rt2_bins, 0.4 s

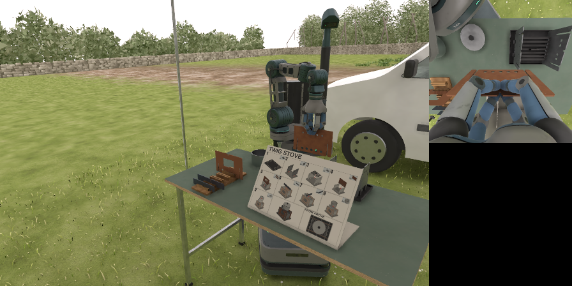R 388 12 1072, 2 -2 -100, 99 11 1, 3, tips 0 -11 156, 11 0 156, 0 11 156, -10 0 157. Base. Camera 1747 -310 1479, -94 -12 -32, -11 99 -5

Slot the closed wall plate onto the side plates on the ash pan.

0 129 211 123 128 127 128 255 128 128 128 127 128 128 128 128 128 128 128 128 128 128 128
